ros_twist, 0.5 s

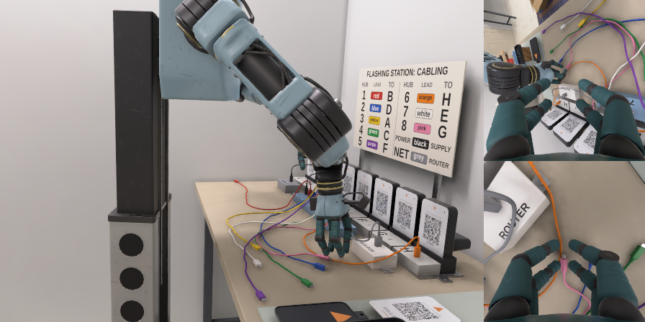R 368 -80 38, 15 -10 -98, -55 -83 0, 12, tips 19 -14 131, 19 14 131, -19 14 131, -19 -14 131. L 327 117 214, 0 -70 -71, 0 71 -70, 39, tips 18 28 131, 19 -28 131, -19 -27 131, -19 27 131. Base. Camera 148 -995 407, -1 98 -18, 100 2 3

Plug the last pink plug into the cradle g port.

right_twist: {linear: {x: 0.001, y: 0.000, z: -0.022}, angular: {x: 0.00, y: 0.00, z: 0.00}}
right_gripper: {position: 0.012}
right_thumb: {thumb_x: 0.000, thumb_y: 0.000, thumb_z: 0.000}
right_index: {index_x: 0.000, index_y: 0.000, index_z: 0.000}
right_middle: {middle_x: 0.000, middle_y: 0.000, middle_z: 0.000}
right_ring: {ring_x: 0.000, ring_y: 0.000, ring_z: 0.000}
left_twist: {linear: {x: 0.000, y: 0.000, z: 0.000}, angular: {x: 0.00, y: 0.00, z: 0.00}}
left_gripper: {position: 0.039}
left_thumb: {thumb_x: 0.000, thumb_y: 0.000, thumb_z: 0.000}
left_index: {index_x: 0.000, index_y: 0.000, index_z: 0.000}
left_middle: {middle_x: 0.000, middle_y: 0.000, middle_z: 0.000}
left_ring: {ring_x: 0.000, ring_y: 0.000, ring_z: 0.000}
cmd_vel: {linear: {x: 0.000, y: 0.000}, angular: {z: 0.000}}
